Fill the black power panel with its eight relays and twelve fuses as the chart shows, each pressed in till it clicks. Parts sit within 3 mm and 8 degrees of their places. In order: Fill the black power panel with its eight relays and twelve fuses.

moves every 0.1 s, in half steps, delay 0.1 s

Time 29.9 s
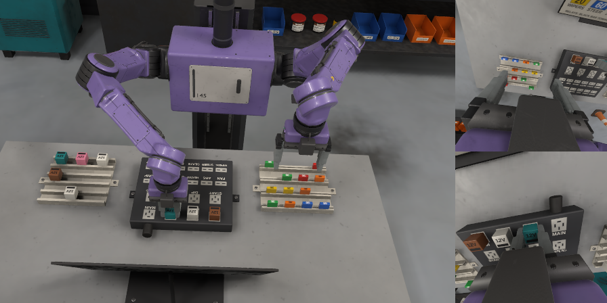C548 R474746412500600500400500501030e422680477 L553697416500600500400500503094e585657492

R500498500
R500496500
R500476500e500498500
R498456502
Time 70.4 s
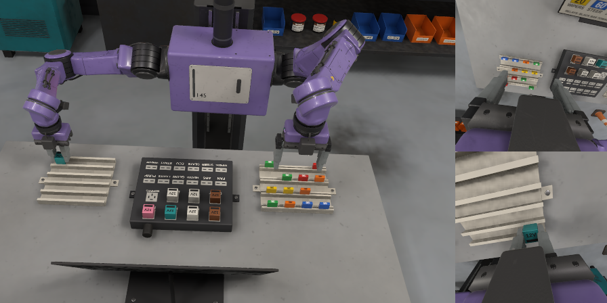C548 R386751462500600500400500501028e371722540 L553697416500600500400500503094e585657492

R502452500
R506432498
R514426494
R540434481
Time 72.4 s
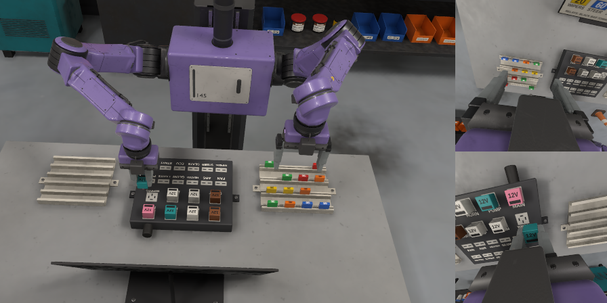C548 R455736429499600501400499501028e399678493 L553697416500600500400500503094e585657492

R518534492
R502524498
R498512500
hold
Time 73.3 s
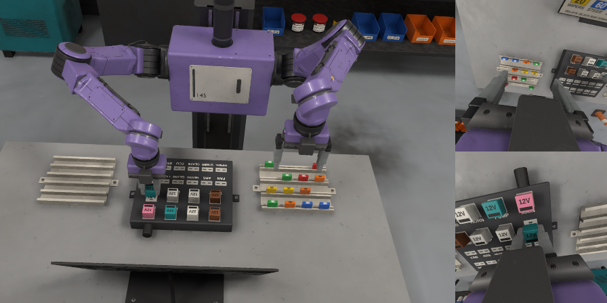C548 R459742427500600500400500501028e402680488 L553697416500600500400500503094e585657492

R500526500
R500530500
R500530500
R500526500
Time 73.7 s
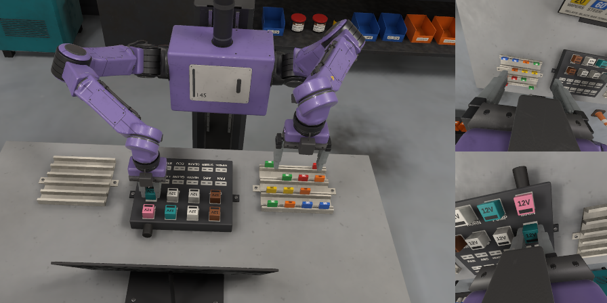C548 R459745427500600500400500501028e402681488 L553697416500600500400500503094e585657492

R500522500
R500506500
R500498500
hold
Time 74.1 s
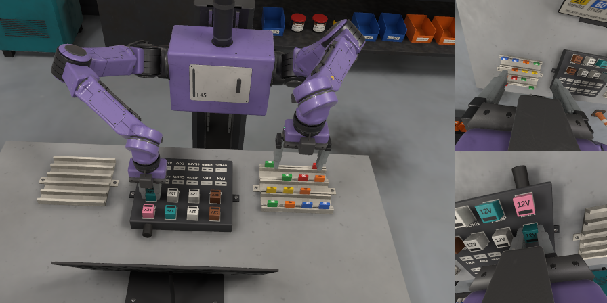C548 R459746427500600500400500501028e402681488 L553697416500600500400500503094e585657492

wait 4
R500496500
hold
hold
R500496500500500500518 L500500500500500500460
L500500502500500500460
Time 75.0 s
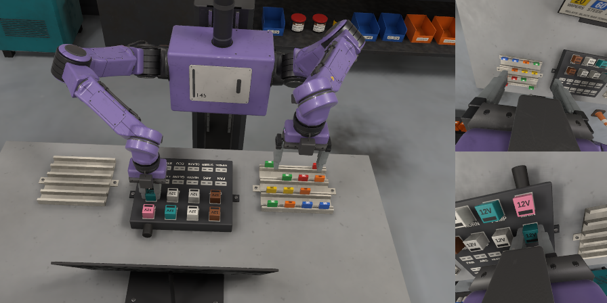C548 R459746427500600500400500501028e402681488 L553697416500600500400500503094e585657492

L500500502500500500460
R500500502 L500500500500500500474
hold
hold
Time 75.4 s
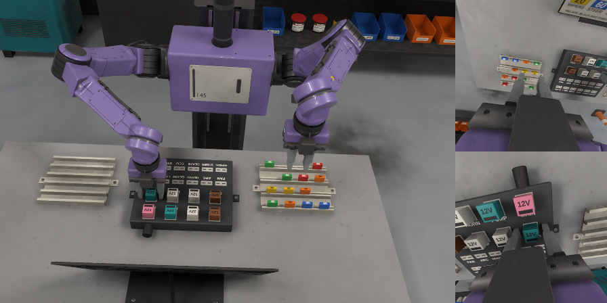C548 R459745427500600500400500501046e402681488 L553697416500600500400500503028e585657492

R500486500e498502500 L500506504500508500500
R500464500 L498514508500524500500
R490448502 L494528516500538500500
R472448505 L492544522500546500500
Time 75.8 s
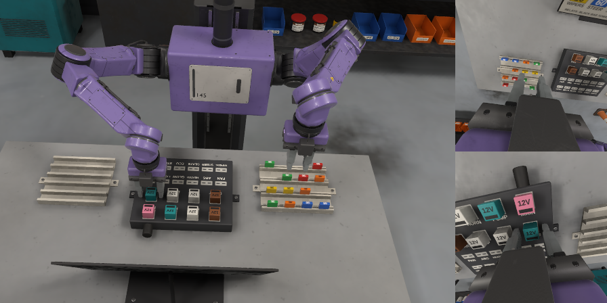C548 R459743427500600500400500501046e402681488 L553698416500600500400500507028e586657492

R456438509 L491554528500546500500
R448414509e481478534 L489558530500546500500
R434410511e475482541 L489558530500546500500
R410438516e459500547 L491560530500548500500
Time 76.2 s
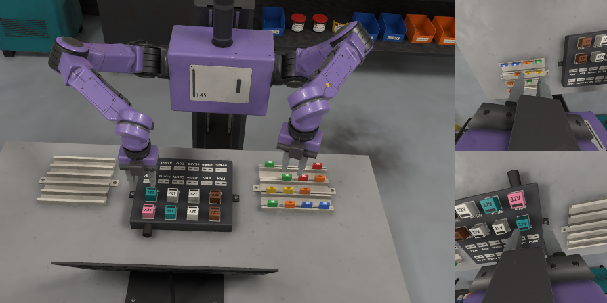C548 R453732428500600500400500501046e399677493 L551706421500600500406500534028e592658494

R386474520e443520551 L491560530500548500500
R370496521 L489560530500548500500
R366500521 L487558528500546500500e538530493
R366502523 L489560530500546500500
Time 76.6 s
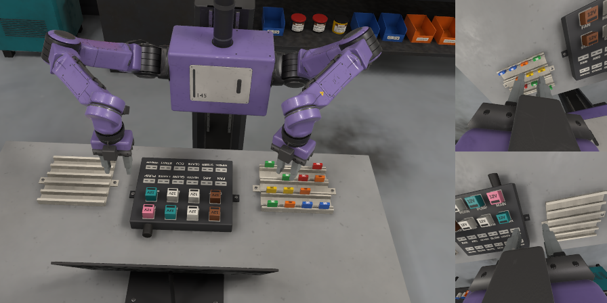C548 R435724431500600500400500501046e391679502 L549717426500600500420500559028e599662494

R370502523 L491560530500546502500
R374502521500500502500 L491560530502546500500
R384502518e465538541 L491560530502546500500
R400502516 L489560528500548500500
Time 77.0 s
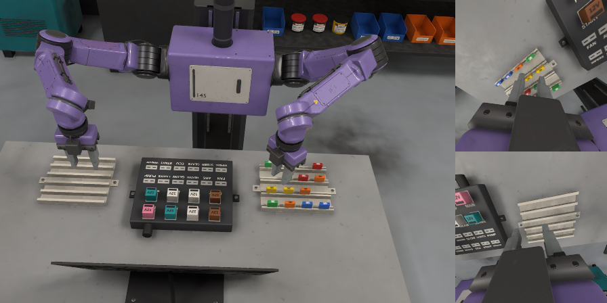C548 R413724435501600500400501501046e382685511 L548727431500600500439500579028e604667493

R428502512 L491558528500548500500
R462500507 L493554526500548500500
L495548524500546500500e520534490
L494546518500546500500
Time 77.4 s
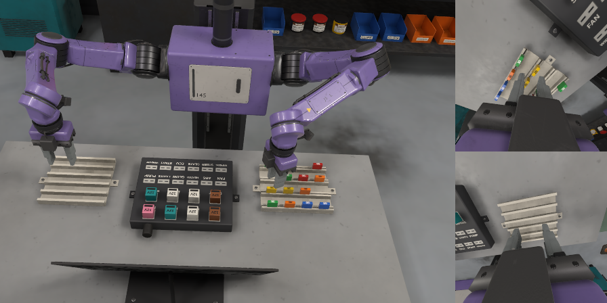C548 R399724437501600500400501501046e378690516 L546738436500600500465500593028e608672491

L496540512500544500500
L498532506500544500500
L500520502500536502500
hold
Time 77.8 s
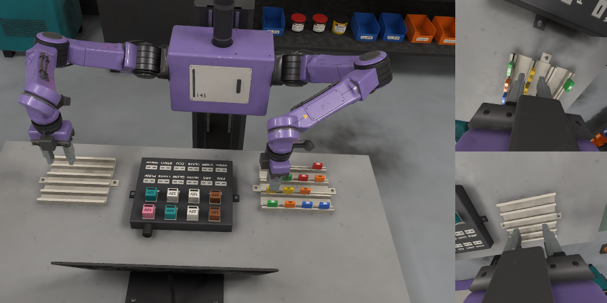C548 R399724437500600500400500501046e378690516 L545745438501600500491500600028e611677489

L500504500500508500500
hold
hold
hold
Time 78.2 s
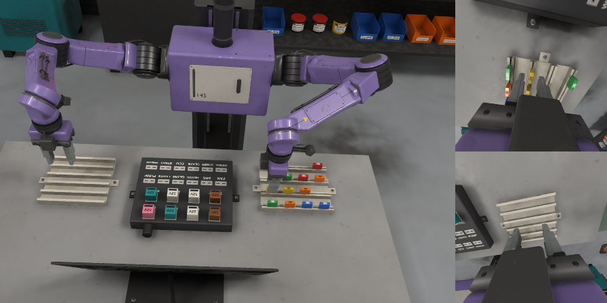C548 R399724437500600500400500501046e378690516 L545746439500600500501500600028e611679489

hold
L502512500
L502524500
L502532500
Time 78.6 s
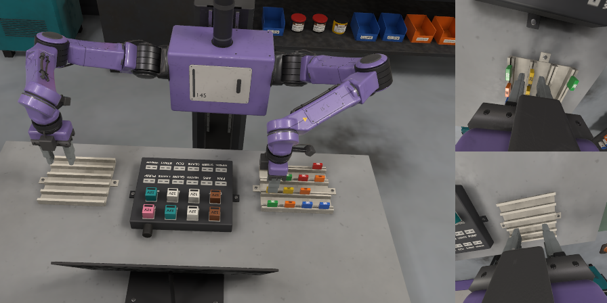C548 R399724437500600500400500501046e378690516 L545747438500600500501500600028e611679489

L500528500
L500518500
hold
hold
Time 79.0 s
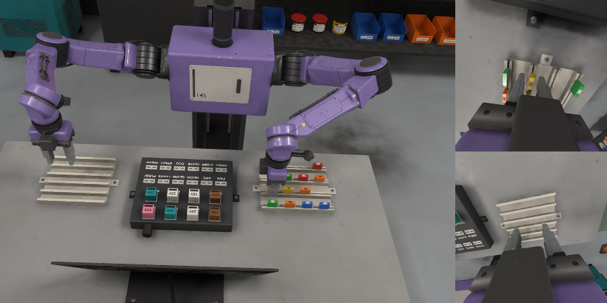C548 R399724437500600500400500501046e378690516 L545751438500600500501500600028e611680488

hold
L500500500500500500472
hold
hold
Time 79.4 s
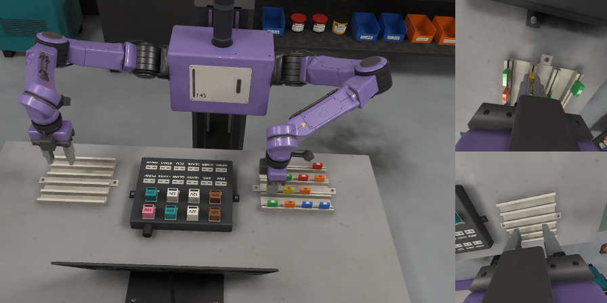C548 R399724437500600500400500501046e378690516 L545752438500600500501500600008e611680488

hold
Le504510498
Le512528494
Le520548490
Le522562486
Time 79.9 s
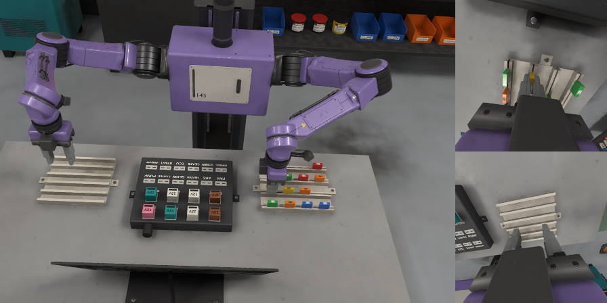C548 R399724437500600500400500501046e378690516 L545751438500600500501500600008e612682487

Le518562486
Le514562486
Le512562488
L500488500
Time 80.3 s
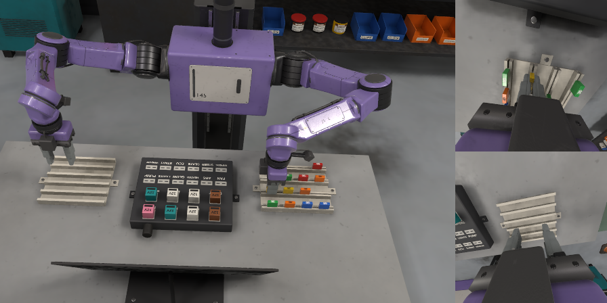C548 R399724437500600500400500501046e378690516 L545751438500600500501500600008e615692485

L500466500
L498442500
L490426502e488468500
L468428503e474466489
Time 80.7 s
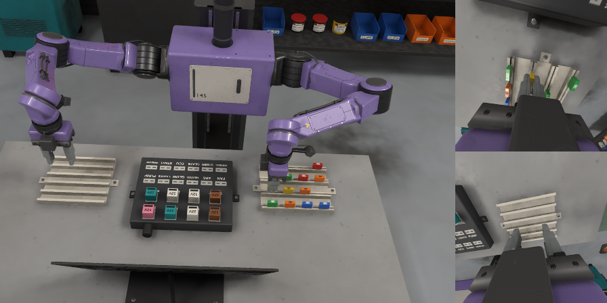C548 R399724437500600500400500501046e378690516 L545745438500600500500500600008e615695484

L434438503e451462473
L400456502e425460458
L374476503e407466450
L362492505e395474448
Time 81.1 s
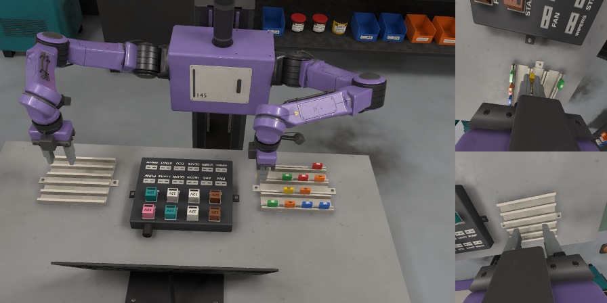C548 R399724437500600500400500501046e378690516 L533735439501600500501500600008e608689480

L358500505e389480452
L358502505e383486458
L358502505e379490467
L356502505e375494475
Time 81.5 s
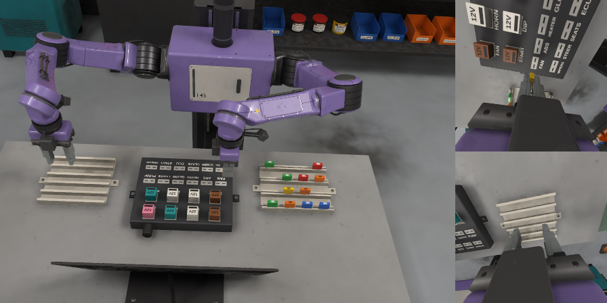C548 R399724437500600500400500501046e378690516 L509734440501600500501500600008e589684472

L356500505e370498483
L356500505e366504493
L358500503e360510503
L360502503e360514515
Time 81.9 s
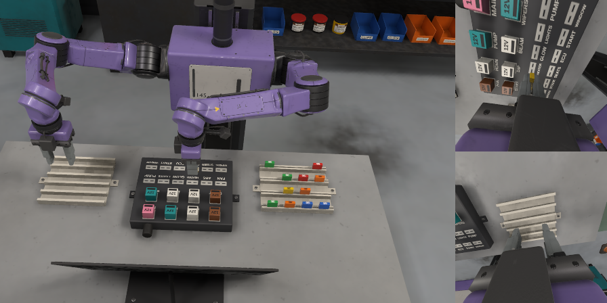C548 R399724437500600500400500501046e378690516 L484734441501600501501499600008e566683469

L364506503e361522525
L380514505
L400524504
L432532501
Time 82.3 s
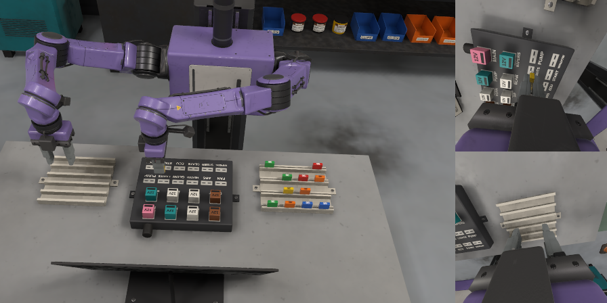C548 R399724437500600500400500501046e378690516 L462736441501600501501499600008e541687472

L464536499
L488530496
L500518496
hold
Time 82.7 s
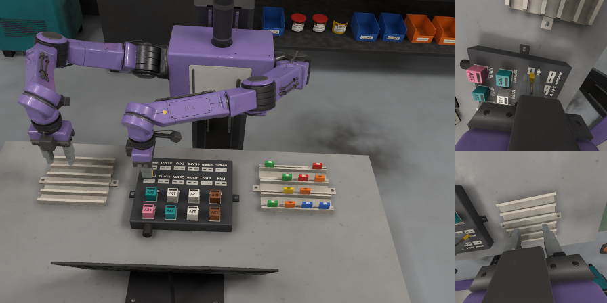C548 R399724437500600500400500501046e378690516 L455741441501600500501500600008e531691475

hold
hold
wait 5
L502506500
L502510500
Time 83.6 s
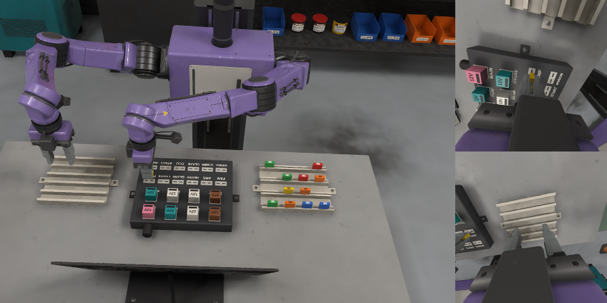C548 R399724437500600500400500501046e378690516 L455742441500600500501500600008e532691475

L502516500
L502516500
L500514502
hold
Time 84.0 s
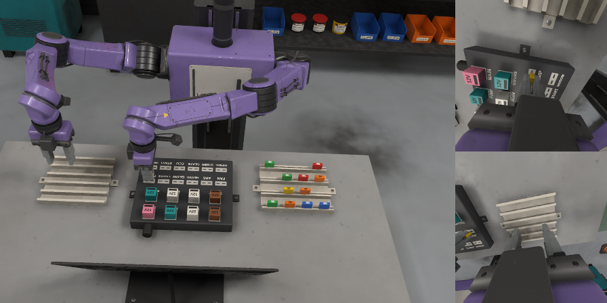C548 R399724437500600500400500501046e378690516 L455744441500600500501500600008e532692475

hold
L500504500
hold
L500506500
L500518500
L500530500e506516494
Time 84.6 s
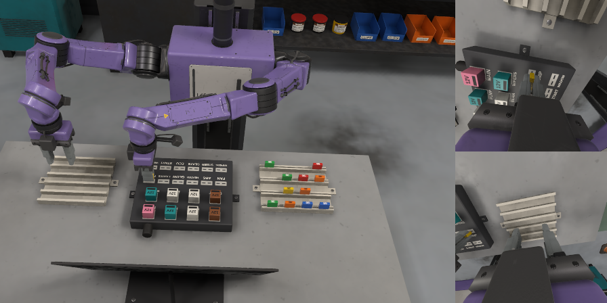C548 R399724437500600500400500501046e378690516 L455744441500600500501500600008e532692475

L500530500e506516494
L500524500e504516494
L500508500
L500500500
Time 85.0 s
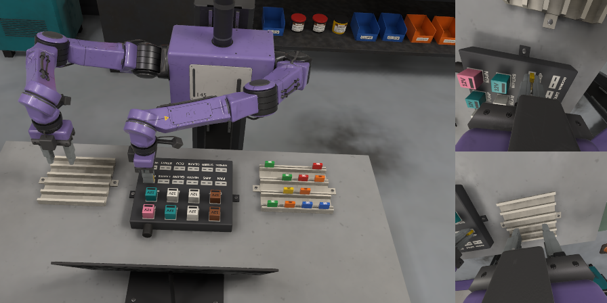C548 R399724437500600500400500501046e378690516 L455747441500600499501501600008e533693474

L500498500
hold
hold
hold
hold
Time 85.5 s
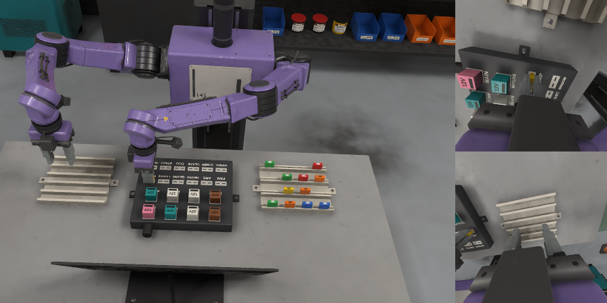C548 R399724437500600500400500501046e378690516 L455747441500600500501500600008e532694474

L500498500500500500520
hold
hold
hold
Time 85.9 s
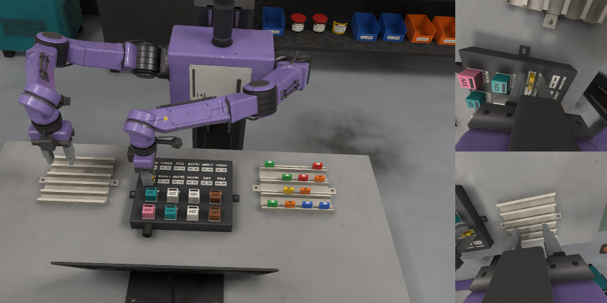C548 R399724437500600500400500501046e378690516 L455746441500600500501500600028e532693474

L500486502
L500464500
L512450500
L530456497
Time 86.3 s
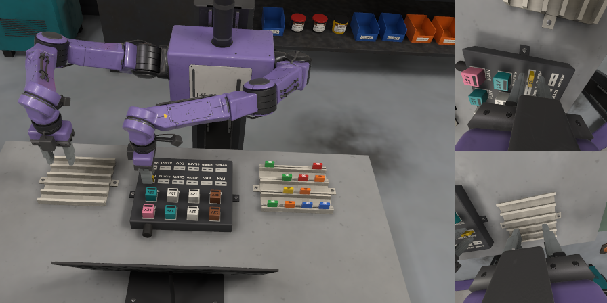C548 R399724437500600500400500501046e378690516 L455743441500600500501500600028e532692474

L562472493
L592488486e599480468
L616496482e621484465
L630500481e631490471
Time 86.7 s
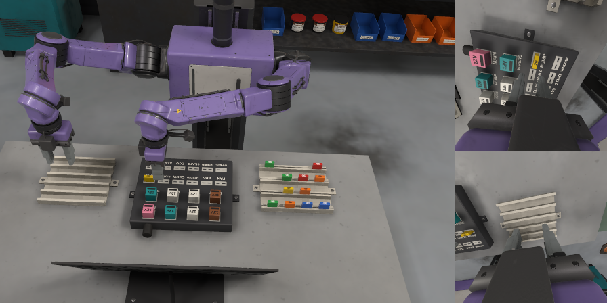C548 R399724437500600500400500501046e378690516 L466738440500600499501501600028e541687472

L634500481e632492481
L636500481e628496491
L636500481e624500499
L636502481e618504507
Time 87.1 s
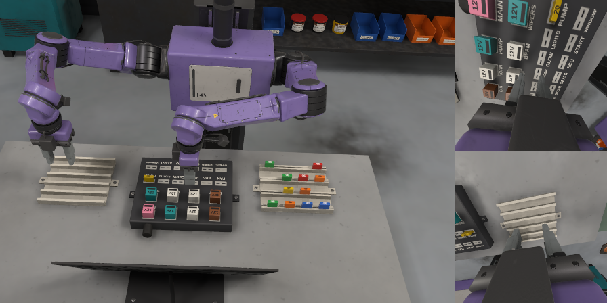C548 R399724437500600500400500501046e378690516 L489738436500600499501501600028e564686468

L636502481e616506516
L636502481e613510524
L636500481e607512530
L636500481e601516534
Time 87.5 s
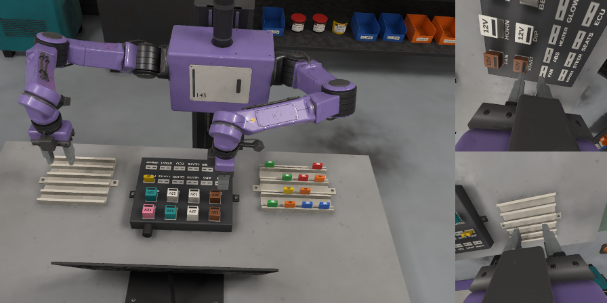C548 R399724437500600500400500501046e378690516 L512738433500600499501501600028e585687470

L636500481e597516540
L636500479e591516544
L634502481e583522544
L632506481
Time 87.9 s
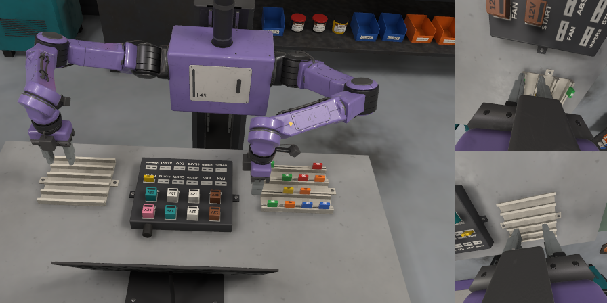C548 R399724437500600500400500501046e378690516 L535738429500600500501500600028e602690476

L620514483
L602524486
L572538490
L538554495
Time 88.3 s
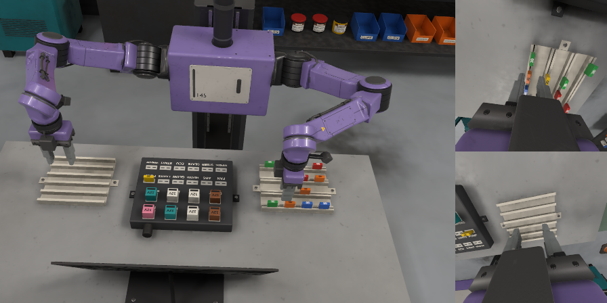C548 R399724437500600500400500501046e378690516 L555741427500600500501500600028e614694484

L514560498e512534502
L502552498
L500536500
L500518500
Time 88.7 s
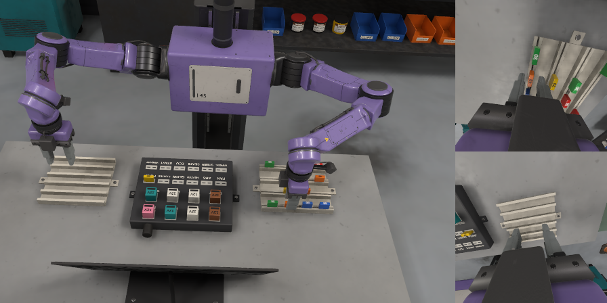C548 R399724437500600500400500501046e378690516 L558750426500600500501500600028e617699485

hold
hold
hold
L500500500500500500472
hold
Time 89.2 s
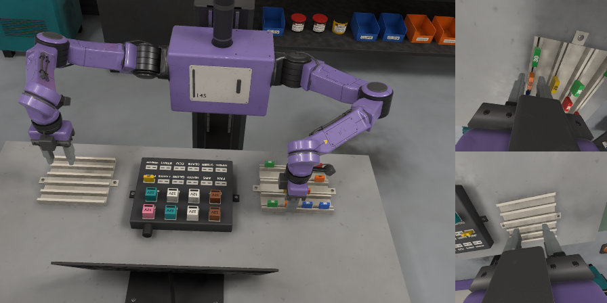C548 R399724437500600500400500501046e378690516 L558752426500600500501500600028e618700485

hold
hold
L500486500
L500464500
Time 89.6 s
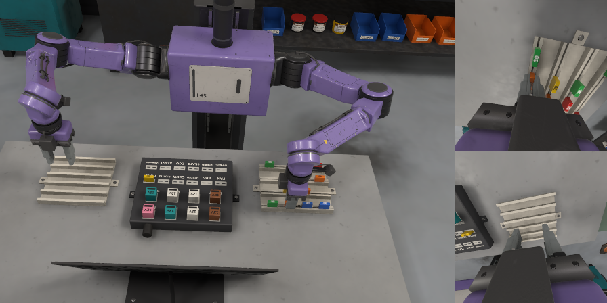C548 R399724437500600500400500501046e378690516 L558752426500600500501500600008e618700485

L496442500
L492428502
L472428509
L442436517e470466483
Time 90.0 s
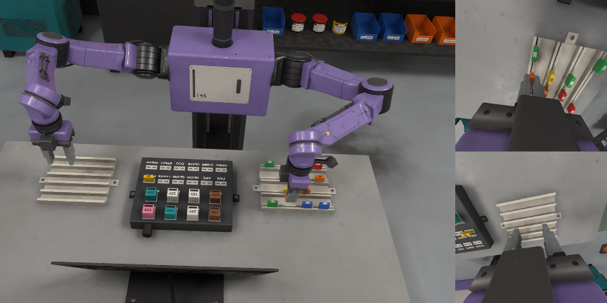C548 R399724437500600500400500501046e378690516 L557742426500600500501500600008e617696485

L411456526
L387478530
L377494533
L373498535e429478462
